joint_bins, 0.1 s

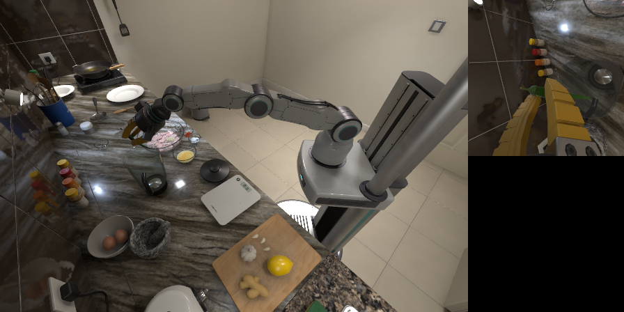R joints -8 66 27 35 68, 831 116 291, 78 11 -62, -51 -46 -73, 20. Torso joints 590. Camera 399 635 754, 7 -70 -71, -100 -9 -1

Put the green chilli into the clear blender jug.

128 129 129 126 130 38 128
